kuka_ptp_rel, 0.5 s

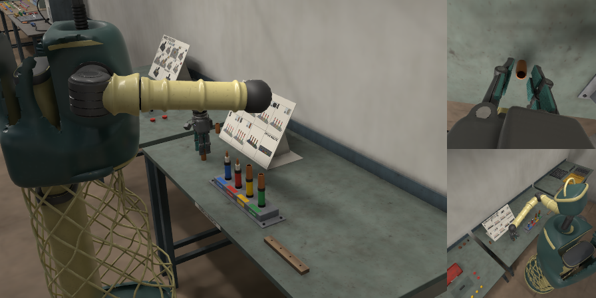R joints 83 2 70 111 77 74 -80, 444 235 57, 0 0 -100, 22 -98 0, 37. Torso joints 802. Base. Camera 252 -1682 957, 13 89 -43, 98 -17 -5

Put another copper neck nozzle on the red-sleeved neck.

PTP_REL {A1 -0.59, A2 -0.17, A3 -0.83, A4 -0.62, A5 -0.70, A6 -0.64, A7 -0.11}
GRIP(37.2)
